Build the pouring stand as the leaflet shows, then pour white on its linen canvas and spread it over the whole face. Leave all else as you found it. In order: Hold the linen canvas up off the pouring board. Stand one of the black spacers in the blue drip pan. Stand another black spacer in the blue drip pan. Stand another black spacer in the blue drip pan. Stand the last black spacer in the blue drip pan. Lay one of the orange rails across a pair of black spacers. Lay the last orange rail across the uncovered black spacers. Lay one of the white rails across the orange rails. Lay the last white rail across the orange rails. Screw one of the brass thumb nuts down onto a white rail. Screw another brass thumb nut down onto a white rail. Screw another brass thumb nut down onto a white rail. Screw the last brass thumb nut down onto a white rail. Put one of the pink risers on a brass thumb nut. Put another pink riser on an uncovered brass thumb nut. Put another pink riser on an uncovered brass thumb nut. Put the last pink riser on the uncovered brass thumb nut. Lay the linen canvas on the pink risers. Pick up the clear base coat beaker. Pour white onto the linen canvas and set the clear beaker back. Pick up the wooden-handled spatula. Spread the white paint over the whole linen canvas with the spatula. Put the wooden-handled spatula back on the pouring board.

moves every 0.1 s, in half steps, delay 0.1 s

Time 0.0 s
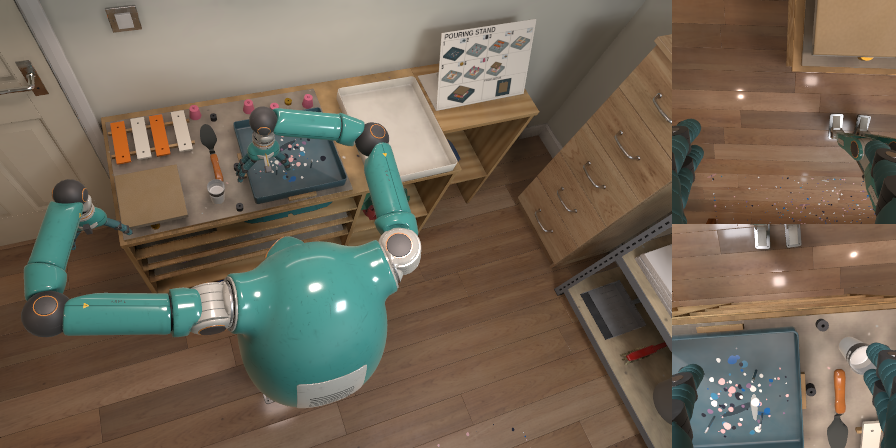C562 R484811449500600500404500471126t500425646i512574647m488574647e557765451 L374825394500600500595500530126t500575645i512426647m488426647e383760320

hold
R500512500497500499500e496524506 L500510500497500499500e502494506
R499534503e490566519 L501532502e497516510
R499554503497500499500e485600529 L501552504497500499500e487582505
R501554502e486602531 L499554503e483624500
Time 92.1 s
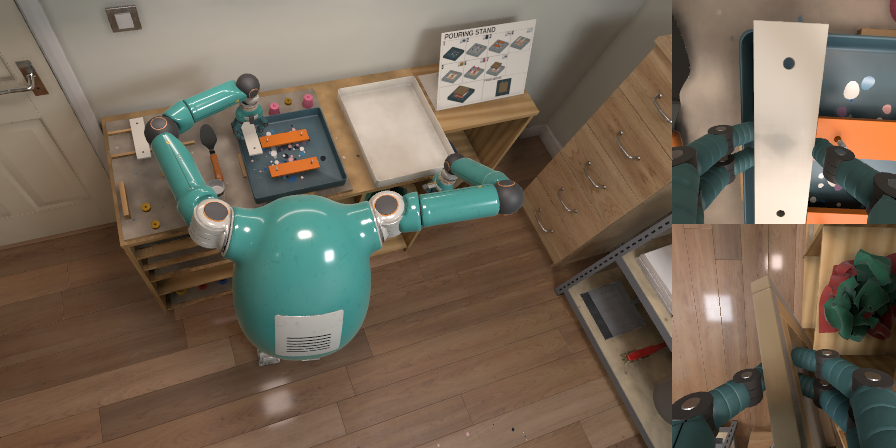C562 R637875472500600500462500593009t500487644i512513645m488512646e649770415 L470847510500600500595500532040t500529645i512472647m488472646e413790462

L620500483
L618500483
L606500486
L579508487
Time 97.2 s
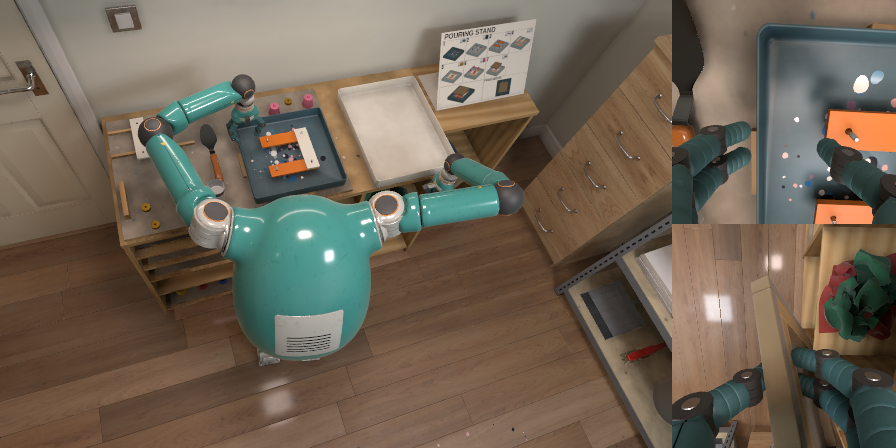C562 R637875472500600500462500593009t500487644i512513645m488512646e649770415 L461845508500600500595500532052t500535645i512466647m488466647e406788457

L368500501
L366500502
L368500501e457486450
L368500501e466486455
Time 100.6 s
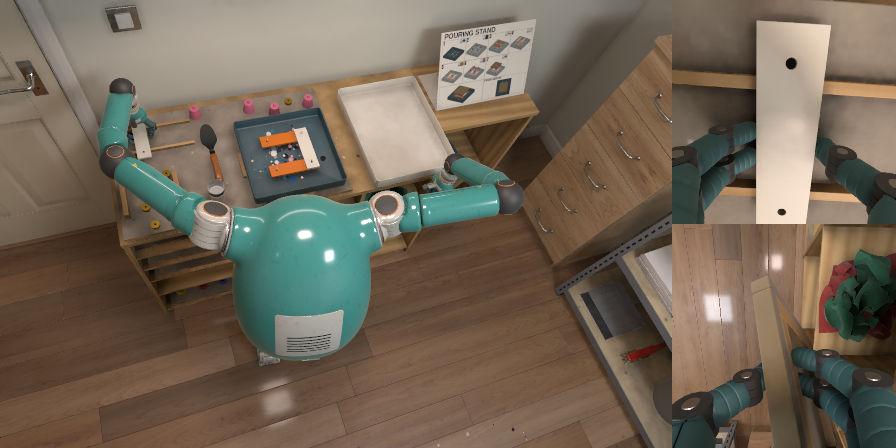C562 R637875472500600500462500593009t500487644i512513645m488512646e649770415 L372861508500600500594500534042t500531646i512472647m488472647e386793435

L500490500t500474491i500518495m500518495
L504468499t500475491i500520494m500520494
L525448497
L557440493
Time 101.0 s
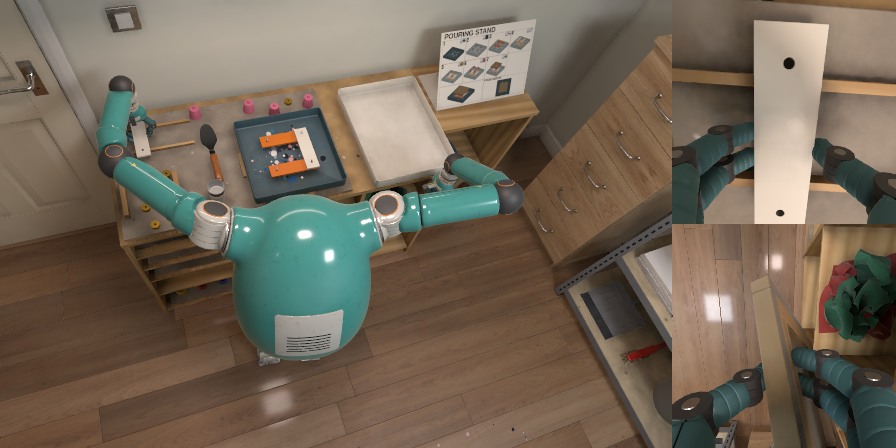C562 R637875472500600500462500593009t500487644i512513645m488512646e649770415 L373857508500600500594500534040t500529645i512472647m488472646e386791435

L588452490
L608476485
L620494483
L624500483e505490507
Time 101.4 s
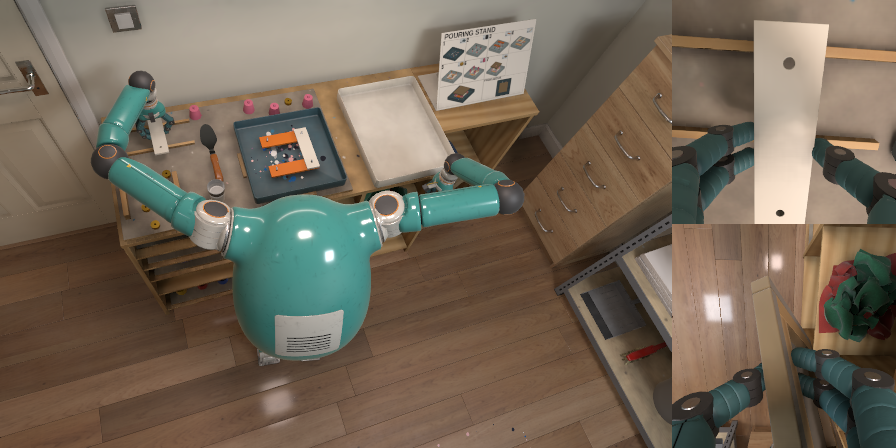C562 R637875472500600500462500593009t500487644i512513645m488512646e649770415 L392849506499600500594501534040t500529645i512472647m488472646e384786431

L625500485499502498500
L625500485
L622500484
L620498484
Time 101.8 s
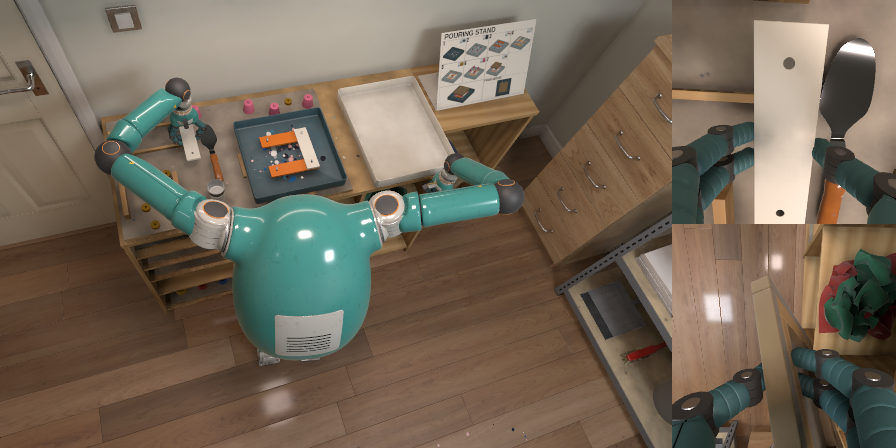C562 R637875472500600500462500593009t500487644i512513645m488512646e649769415 L419849502500600500595500533040t500529645i512472647m488472646e386785434

L620500484
L622500484
L622500484
L622500484e552506557
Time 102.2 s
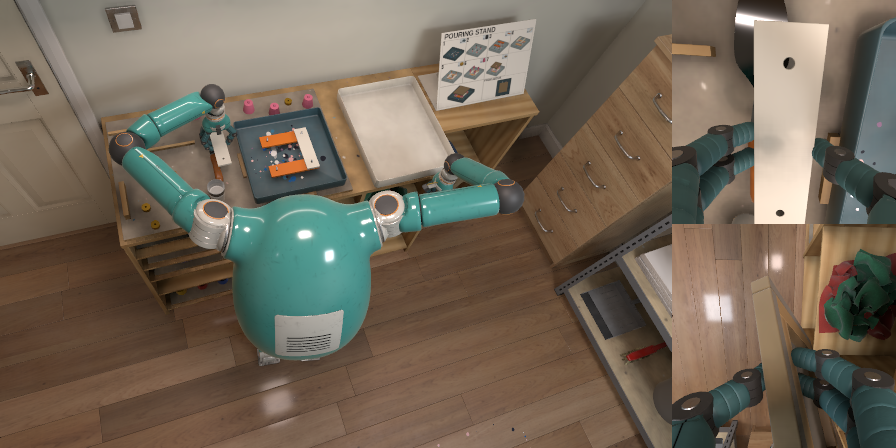C562 R637875472500600500462500593009t500487644i512513645m488512646e649769415 L445849499500600500595500533040t500529645i512472647m488472646e392788443

L618500485
L616500484500502500500
L598498487
L571500490
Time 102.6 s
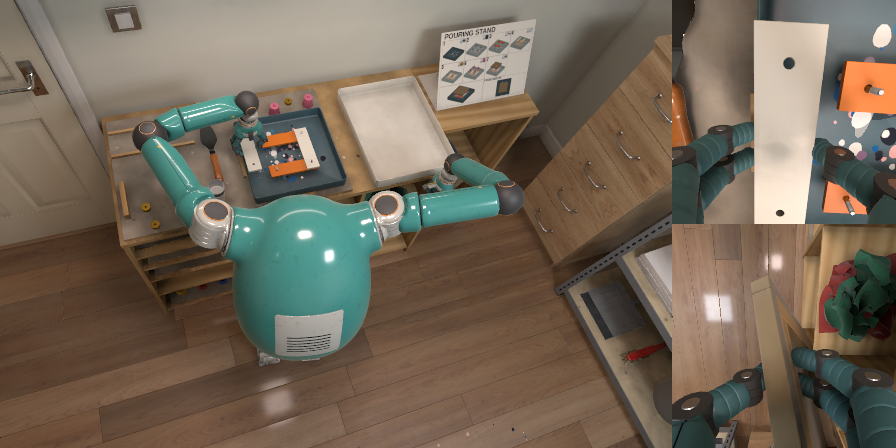C562 R637875472500600500462500593009t500487644i512513645m488512645e649770415 L470849495500600500595500532040t500529645i512472647m488472646e405790456

L541500495499500498500
L516500498
hold
hold
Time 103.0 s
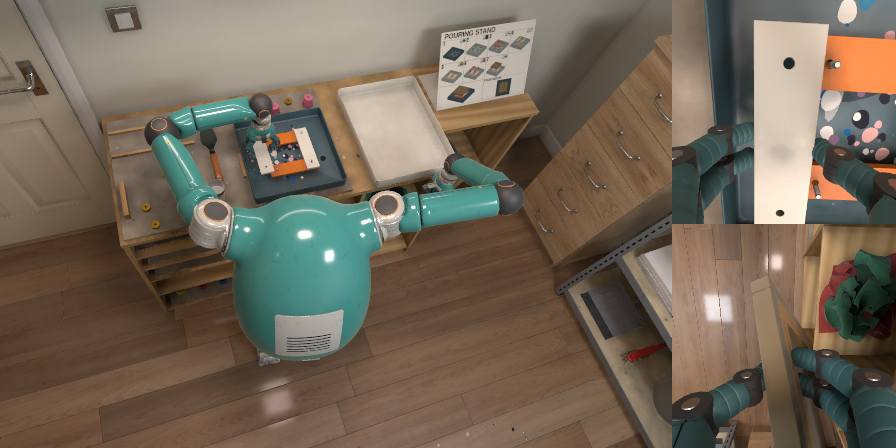C562 R637875472500600500462500593009t500487644i512513645m488512646e649770415 L478849494500600500595500532040t500529645i512472647m488472646e411791461

hold
L513502506
L528504511
L538504516
L540504515
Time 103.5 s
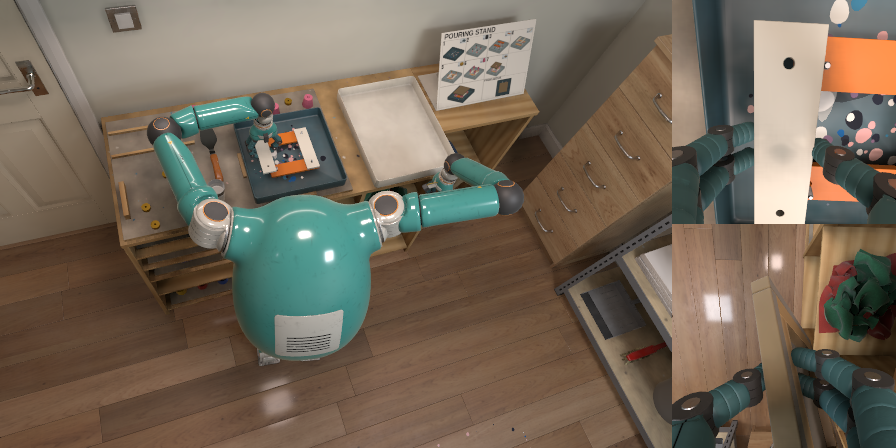C562 R637875472500600500462500593009t500487644i512513645m488512646e649770415 L481850496500600500595500532040t500529645i512472647m488472646e414791462

L527506509
L514510503
L505512502
L501514502
